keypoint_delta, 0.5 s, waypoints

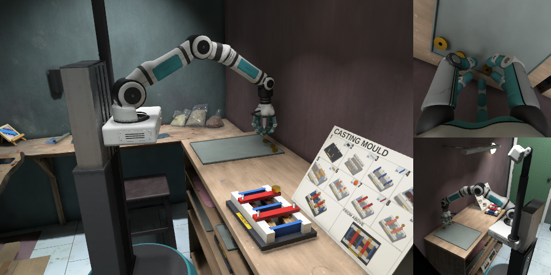R 284 502 1517, 0 100 -1, 19 1 98, 38, tips 0 -27 147, 26 -9 147, 16 22 147, -16 22 146, -26 -8 147. Base. Camera 584, -1 33 94, 100 3 0

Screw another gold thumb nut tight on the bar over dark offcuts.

R514540534511499505491499498i500500500m501500500r500501500l499500500 B500500500
